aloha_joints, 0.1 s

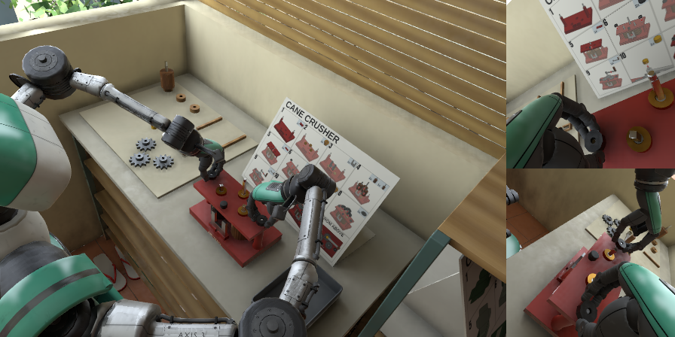R joints 112 57 -96 85 129 -77 -67, 532 -220 139, -1 0 -100, -4 100 0, 22, tips 16 28 124, 24 65 125, 6 66 125, -10 41 56, -22 41 51. L joints 125 20 -108 99 74 -74 90, 554 -13 137, -2 -1 -100, -99 -13 2, 21, tips 15 -29 124, 24 -65 126, 6 -64 124, -10 -42 56, -22 -42 51. Torso joints 179. Base. Camera 47 -529 846, 59 43 -68, 66 -75 9
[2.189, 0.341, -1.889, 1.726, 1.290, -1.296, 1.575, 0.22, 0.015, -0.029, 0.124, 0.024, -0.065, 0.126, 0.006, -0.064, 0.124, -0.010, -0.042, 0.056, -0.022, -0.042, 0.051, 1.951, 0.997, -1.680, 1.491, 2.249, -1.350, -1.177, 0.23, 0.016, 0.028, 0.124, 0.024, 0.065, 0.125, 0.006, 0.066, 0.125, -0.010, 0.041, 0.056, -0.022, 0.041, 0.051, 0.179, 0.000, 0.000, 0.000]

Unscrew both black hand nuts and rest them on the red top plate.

[2.197, 0.306, -1.887, 1.700, 1.297, -1.357, 1.639, 0.07, 0.017, -0.040, 0.121, 0.023, -0.058, 0.124, 0.006, -0.061, 0.123, -0.011, -0.043, 0.056, -0.022, -0.042, 0.051, 1.943, 0.966, -1.663, 1.448, 2.267, -1.411, -1.246, 0.08, 0.016, 0.040, 0.121, 0.022, 0.058, 0.123, 0.006, 0.060, 0.123, -0.010, 0.043, 0.056, -0.022, 0.041, 0.051, 0.179, 0.000, 0.000, 0.000]
